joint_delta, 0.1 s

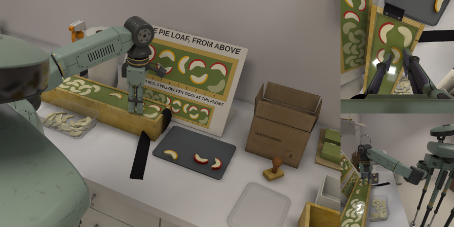R joints -74 106 76 86 75 104 38, 696 260 97, 0 0 -100, -81 -59 0, 30. Torso joints 619. Base. Camera 48 -428 723, 63 53 -57, 68 -73 8

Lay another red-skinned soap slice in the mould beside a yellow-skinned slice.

R507510493490492510503500 B500500500
